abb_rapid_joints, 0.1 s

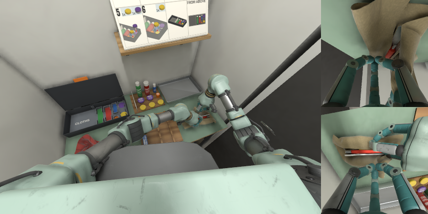R joints 30 30 -19 92 100 -143 10, 484 -305 910, -2 10 -99, 41 91 8, 2, tips 0 -6 147, 7 7 147, -9 6 147. L joints 46 -14 -82 53 71 -48 -69, 431 -297 838, 8 -64 -77, 81 49 -32, 4, tips 0 10 147, 8 -5 147, -9 -5 147. Torso joints 508. Base. Head -5 55. Camera 98 -9 1532, 57 -5 -82, -9 -100 0
T_ROB_R: MoveAbsJ [30.0,30.5,-18.8,92.1,100.1,-142.5,10.4], vmax, fine, tool0;
T_ROB_R: g_MoveTo 1.7;
T_ROB_R: Set_thumb [0.0,-5.6,147.3];
T_ROB_R: Set_index [7.4,6.6,147.5];
T_ROB_R: Set_middle [-9.0,6.4,146.9];
T_ROB_L: MoveAbsJ [45.9,-14.2,-81.8,53.4,70.6,-47.7,-69.1], vmax, fine, tool0;
T_ROB_L: g_MoveTo 3.9;
T_ROB_L: Set_thumb [0.0,10.1,146.7];
T_ROB_L: Set_index [8.5,-4.8,146.7];
T_ROB_L: Set_middle [-8.6,-4.9,146.7];
Set_torso [508.3];
Set_base [0.0,0.0,0.0];
Set_head [-5.0,54.9];

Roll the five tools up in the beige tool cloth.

T_ROB_R: MoveAbsJ [30.1,30.6,-18.9,92.2,100.3,-142.6,10.6], vmax, fine, tool0;
T_ROB_R: g_MoveTo 25.3;
T_ROB_R: Set_thumb [0.0,18.2,131.8];
T_ROB_R: Set_index [-20.0,-11.6,124.9];
T_ROB_R: Set_middle [18.0,-10.2,125.7];
T_ROB_L: MoveAbsJ [46.2,-12.5,-82.0,57.3,69.4,-49.2,-65.9], vmax, fine, tool0;
T_ROB_L: g_MoveTo 4.1;
T_ROB_L: Set_thumb [0.0,10.6,146.4];
T_ROB_L: Set_index [9.5,-3.1,146.7];
T_ROB_L: Set_middle [-8.8,-5.0,146.8];
Set_base [0.1,0.1,0.0];
